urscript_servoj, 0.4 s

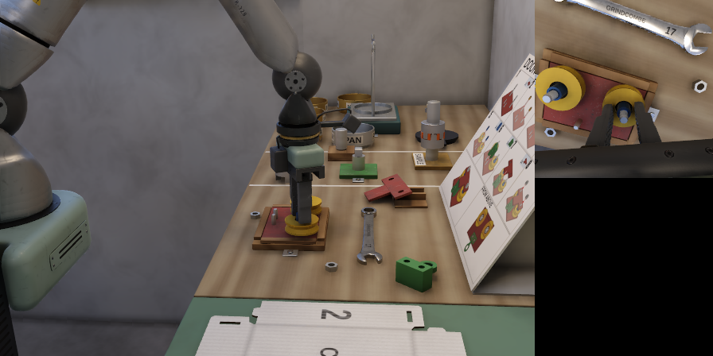R joints 54 36 -19 116 21 32 -21, 198 -429 52, 0 0 -100, -92 -39 0, 27. Torso joints 525. Camera -811 -531 459, 94 14 -32, 14 -99 -4
servoj([0.9417, 0.6207, -0.3337, 2.0250, 0.3692, 0.5512, -0.3610])
rq_move(193)
set_torso([0.525])

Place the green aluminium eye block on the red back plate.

servoj([0.9350, 0.6045, -0.3421, 2.0272, 0.3619, 0.5643, -0.3554])
rq_move(194)
